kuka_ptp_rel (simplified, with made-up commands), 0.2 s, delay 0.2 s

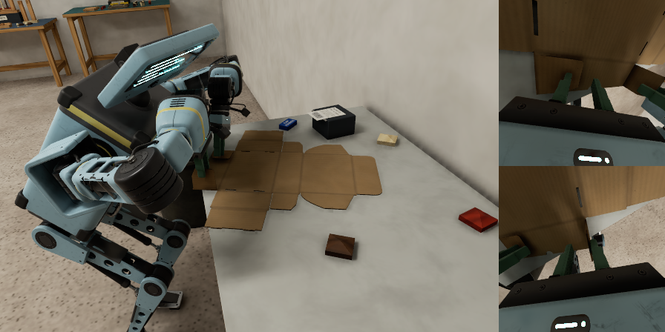R joints 149 36 -83 129 114 -88 98, 370 -97 867, 0 10 -100, -5 -99 -10, 32. L joints 140 43 -85 133 106 -69 87, 380 63 833, -3 -43 -90, -5 -90 43, 38. Torso joints 206. Base. Camera 647 -956 1396, -14 85 -51, 99 12 -7

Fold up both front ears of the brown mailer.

R: PTP_REL {A1 -3.65, A2 2.60, A3 1.51, A4 2.26, A5 -3.14, A6 6.74, A7 -0.26}
R: GRIP(38.1)
L: PTP_REL {A1 0.10, A2 -0.14, A3 -0.03, A4 0.09, A5 -0.13, A6 -0.04, A7 0.25}
